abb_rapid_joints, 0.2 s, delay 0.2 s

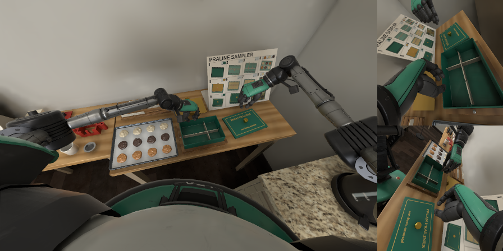R joints 58 30 -49 52 91 -89 -88, 534 -204 149, -1 0 -100, -18 98 0, 2, tips 15 34 124, 16 59 125, 6 43 74, -10 40 66, -22 39 60. L joints 47 42 -71 99 57 -42 1, 463 50 91, 4 -6 -100, -61 79 -7, 15, tips 15 -32 124, 24 -62 125, 6 -62 125, -9 -40 66, -22 -39 59. Torso joints 422. Base. Head 8 56. Camera 73 10 610, 55 8 -83, 14 -99 0
T_ROB_R: MoveAbsJ [57.7,30.1,-48.6,52.3,91.4,-89.3,-88.4], vmax, fine, tool0;
T_ROB_R: g_MoveTo 2.1;
T_ROB_R: Set_thumb [15.3,34.1,124.3];
T_ROB_R: Set_index [16.1,59.0,124.9];
T_ROB_R: Set_middle [6.5,43.5,74.5];
T_ROB_R: Set_ring [-9.9,40.3,66.1];
T_ROB_R: Set_little [-21.6,39.0,59.8];
T_ROB_L: MoveAbsJ [46.9,42.2,-71.0,98.8,57.1,-42.1,0.9], vmax, fine, tool0;
T_ROB_L: g_MoveTo 15.1;
T_ROB_L: Set_thumb [15.0,-31.9,124.4];
T_ROB_L: Set_index [24.0,-62.0,125.5];
T_ROB_L: Set_middle [6.2,-62.1,125.5];
T_ROB_L: Set_ring [-9.5,-39.8,65.6];
T_ROB_L: Set_little [-21.5,-38.8,59.4];
Set_torso [422.1];
Set_base [0.0,0.0,0.0];
Set_head [7.9,55.6];

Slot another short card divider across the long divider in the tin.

T_ROB_R: MoveAbsJ [57.7,30.2,-48.6,52.3,91.3,-89.4,-88.4], vmax, fine, tool0;
T_ROB_R: g_MoveTo 2.2;
T_ROB_R: Set_thumb [15.1,33.4,124.2];
T_ROB_R: Set_index [16.0,59.5,125.0];
T_ROB_R: Set_middle [6.6,43.4,74.7];
T_ROB_R: Set_ring [-9.9,40.9,66.0];
T_ROB_R: Set_little [-21.3,39.0,60.1];
T_ROB_L: MoveAbsJ [42.4,53.7,-67.0,104.6,47.6,-41.6,19.4], vmax, fine, tool0;
T_ROB_L: Set_thumb [15.0,-31.8,124.4];
T_ROB_L: Set_index [23.1,-61.9,125.5];
T_ROB_L: Set_ring [-9.5,-40.1,64.9];
T_ROB_L: Set_little [-20.9,-39.5,58.6];
Set_base [0.1,-0.1,0.0];
